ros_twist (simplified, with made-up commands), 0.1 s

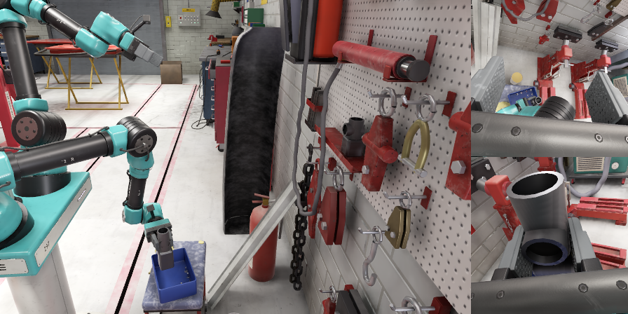R 445 30 627, 37 -93 -7, -93 -37 0, 41. L 435 223 1251, 82 -29 -50, -17 -94 28, 94. Camera 610 -940 1387, 9 91 -40, 100 -9 1

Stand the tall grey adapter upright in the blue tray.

right_twist: {linear: {x: -0.001, y: 0.005, z: -0.053}, angular: {x: 0.00, y: 0.00, z: 0.00}}
right_gripper: {position: 0.032}
left_twist: {linear: {x: 0.000, y: 0.000, z: 0.000}, angular: {x: 0.00, y: 0.00, z: 0.00}}
left_gripper: {position: 0.094}
